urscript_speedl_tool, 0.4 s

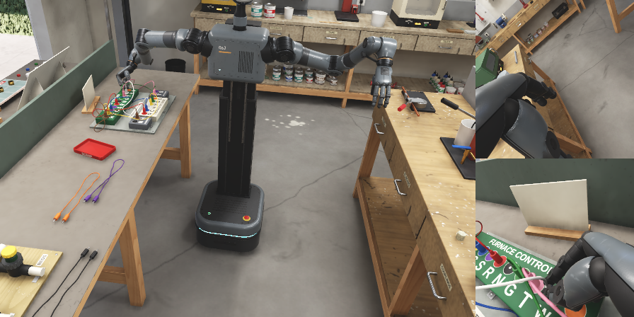R -624 977 2139, 26 68 -68, -96 17 -20, 0, tips 19 34 125, 24 50 125, 6 44 66, -13 41 58. L 623 702 1529, -1 100 0, 14 0 99, 96, tips 17 13 122, 29 -106 123, 6 -107 125, -18 -107 121. Base. Camera 1057, 3 56 83, 100 -5 0

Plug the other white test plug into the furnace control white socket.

speedl(in_tool([0.022, 0.005, -0.033, 0.00, 0.01, -0.02]), a=5) # right
rq_move(255) # right
set_thumb([0.000, 0.000, 0.000]) # right
set_index([0.000, 0.000, 0.000]) # right
set_middle([0.000, 0.000, -0.003]) # right
set_ring([0.000, 0.000, 0.000]) # right
speedl(in_tool([-0.001, 0.000, 0.001, 0.00, 0.00, 0.00]), a=5) # left
rq_move(0) # left
set_thumb([0.000, 0.000, 0.000]) # left
set_index([0.000, 0.000, 0.000]) # left
set_middle([0.000, 0.000, 0.000]) # left
set_ring([0.000, 0.000, 0.000]) # left
set_base([0.000, 0.000, 0.000])
